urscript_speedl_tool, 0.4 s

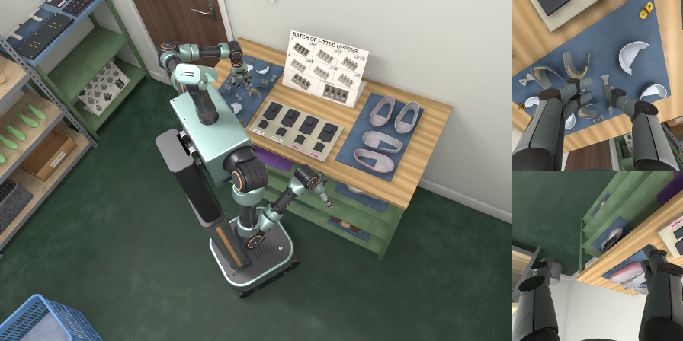R 81 1560 769, 32 93 18, -24 -10 97, 126, tips 0 -75 146, 12 74 147, -12 74 147. L -294 1593 1438, 0 100 -1, -88 -1 -48, 13, tips 0 15 145, 12 -14 147, -12 -14 147. Base. Camera 1726, -12 86 49, 99 14 0

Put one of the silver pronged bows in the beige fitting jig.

speedl(in_tool([0.001, 0.001, -0.001, 0.00, 0.00, 0.00]), a=5) # right
rq_move(0) # right
set_thumb([0.000, 0.000, 0.000]) # right
set_index([0.000, 0.000, 0.000]) # right
set_middle([0.000, 0.000, 0.000]) # right
speedl(in_tool([-0.076, 0.046, 0.111, 0.00, 0.01, -0.37]), a=5) # left
rq_move(230) # left
set_thumb([0.000, 0.000, 0.000]) # left
set_index([0.000, 0.000, 0.000]) # left
set_middle([0.000, 0.000, 0.000]) # left
set_base([0.000, 0.000, 0.000])
